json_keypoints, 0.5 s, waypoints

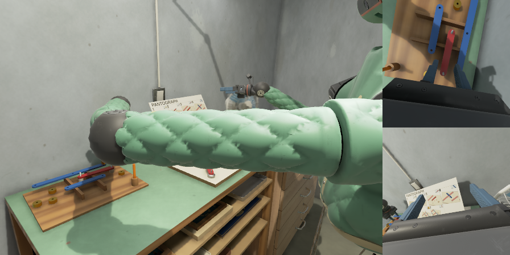R 624 -668 1182, 100 -3 -7, -5 -97 -23, 110. L 959 -6 977, 16 38 -91, 92 -39 0, 39. Camera 308 676 1345, 35 -89 -28, -93 -37 0
{"right": {"points": [504.1, -663.9, 1191.2, 626.8, -604.4, 1197.4, 620.7, -730.7, 1167.2]}, "left": {"points": [940.4, -51.4, 1086.4, 986.2, -17.2, 976.9, 932.0, 5.5, 977.1]}}

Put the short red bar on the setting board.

{"right": {"points": [503.9, -663.9, 1191.3, 626.5, -604.5, 1197.6, 620.4, -730.8, 1167.3]}, "left": {"points": [952.9, -23.3, 1027.2, 999.5, 10.4, 917.9, 945.3, 33.4, 917.7]}}
